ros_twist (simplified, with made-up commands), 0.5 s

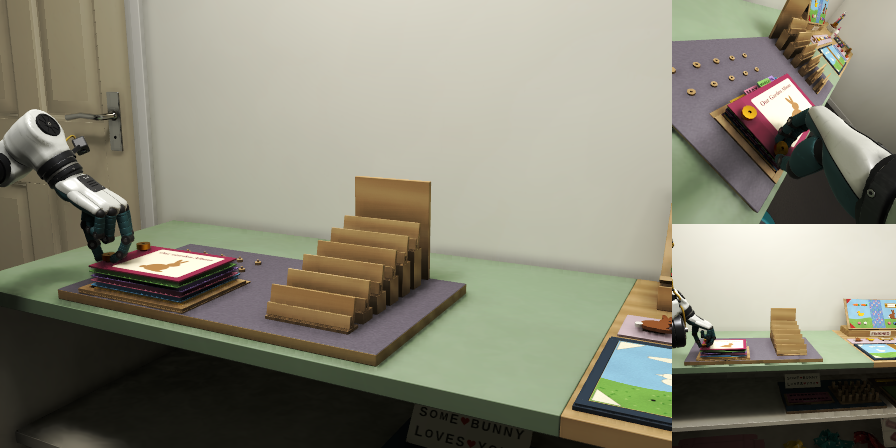R 295 -356 77, 0 0 -100, 0 -100 0, 14, tips 11 32 124, 24 60 125, 5 61 125, -9 40 58, -21 40 53. Base. Camera -793 -989 400, 95 21 -23, 21 -98 -1

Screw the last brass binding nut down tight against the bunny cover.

twist: {linear: {x: 0.001, y: -0.002, z: 0.000}, angular: {x: 0.00, y: 0.01, z: -0.67}}
gripper: {position: 0.000}
thumb: {thumb_x: 0.003, thumb_y: -0.005, thumb_z: 0.003}
index: {index_x: -0.001, index_y: 0.005, index_z: 0.002}
middle: {middle_x: 0.000, middle_y: 0.004, middle_z: 0.002}
ring: {ring_x: -0.002, ring_y: 0.003, ring_z: -0.003}
little: {little_x: -0.001, little_y: 0.004, little_z: -0.004}
cmd_vel: {linear: {x: 0.000, y: 0.000}, angular: {z: 0.000}}
